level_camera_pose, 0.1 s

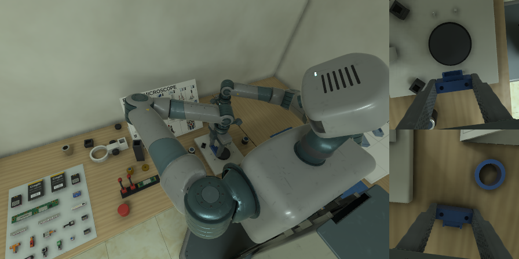R 224 891 823, 0 100 -1, -39 0 92, 57. L 168 815 545, 0 100 -1, 45 -1 -89, 57. Base. Camera 909, 6 77 64, 100 -8 0
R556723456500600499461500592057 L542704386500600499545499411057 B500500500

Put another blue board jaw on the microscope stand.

R556723456500600500461500592047 L542712386500600500545500411047
